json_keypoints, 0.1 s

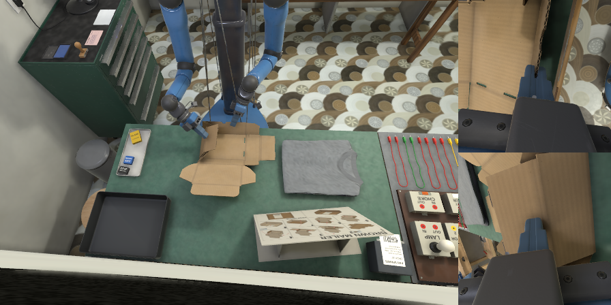R 495 -79 89, 33 67 -67, -1 -71 -71, 0. L 400 51 56, 45 -34 -82, -88 0 -48, 3. Base. Camera 1070 142 1088, -44 -9 -90, -8 100 -6
{"right": {"points": [455.9, -159.3, 169.9, 495.2, -72.3, 96.4, 494.9, -86.4, 82.3]}, "left": {"points": [345.8, 92.3, 154.5, 389.7, 51.1, 50.1, 409.8, 51.1, 61.1]}, "base": [0.0, 0.0, 0.000]}

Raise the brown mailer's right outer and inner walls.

{"right": {"points": [457.4, -162.1, 170.5, 496.1, -74.8, 97.1, 495.8, -88.9, 82.9]}, "left": {"points": [349.5, 91.8, 151.7, 392.3, 50.4, 47.0, 410.1, 50.4, 56.2]}, "base": [0.0, 0.2, 0.001]}
